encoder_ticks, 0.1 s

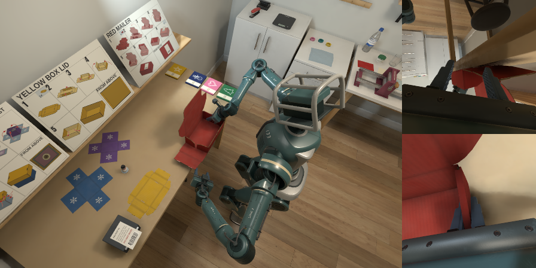R joints 95 33 -116 119 -136 70 -79, 478 -105 827, 60 0 -80, 1 -100 0, 9. L joints 105 95 -141 124 -39 24 -110, 342 245 814, 39 -76 -53, 92 25 31, 56. Torso joints 316. Base. Camera 168 716 1957, 22 -51 -83, -88 -48 6
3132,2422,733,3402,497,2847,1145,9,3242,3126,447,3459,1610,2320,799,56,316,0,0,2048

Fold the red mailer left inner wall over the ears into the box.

3112,2414,719,3392,456,2846,1164,0,3207,3118,589,3483,1443,2398,911,56,318,0,0,2048
